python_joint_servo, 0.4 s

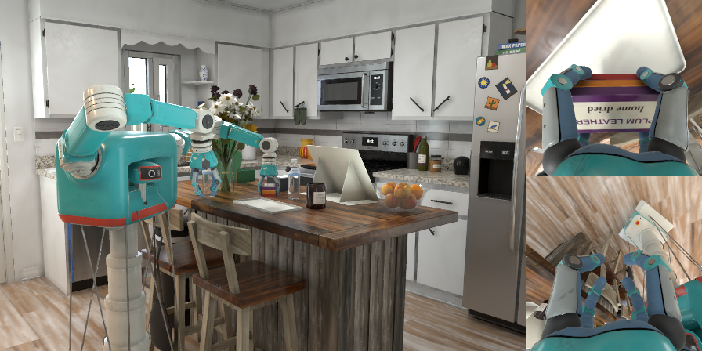R joints 108 62 -89 113 -63 71 83, 401 -141 1121, 0 19 -98, -97 24 4, 40, tips 0 -27 123, 26 0 123, 0 27 123, -26 0 123. L joints 64 105 -79 96 -75 72 -24, 363 589 1006, 1 -1 -100, 88 -47 1, 79, tips 0 48 123, 48 0 123, 0 -44 123, -45 0 123. Torso joints 489. Base. Camera 1013 -1415 1340, -32 94 -12, 95 32 0
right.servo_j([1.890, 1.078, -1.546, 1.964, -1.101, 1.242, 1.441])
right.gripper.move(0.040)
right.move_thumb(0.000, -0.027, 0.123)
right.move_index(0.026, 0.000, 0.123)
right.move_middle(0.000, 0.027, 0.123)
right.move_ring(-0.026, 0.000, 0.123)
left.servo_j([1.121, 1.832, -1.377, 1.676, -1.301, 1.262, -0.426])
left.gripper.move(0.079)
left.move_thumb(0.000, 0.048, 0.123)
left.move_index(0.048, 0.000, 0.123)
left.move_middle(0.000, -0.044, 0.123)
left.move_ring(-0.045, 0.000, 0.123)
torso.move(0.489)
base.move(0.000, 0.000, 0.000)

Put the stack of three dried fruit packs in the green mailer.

right.move_index(0.027, 0.000, 0.123)
right.move_ring(-0.027, 0.000, 0.123)
left.servo_j([1.200, 1.820, -1.285, 1.816, -1.317, 1.388, -0.263])
left.gripper.move(0.064)
left.move_thumb(0.000, 0.032, 0.121)
left.move_index(0.024, 0.000, 0.119)
left.move_middle(0.000, -0.021, 0.118)
left.move_ring(-0.021, 0.000, 0.118)
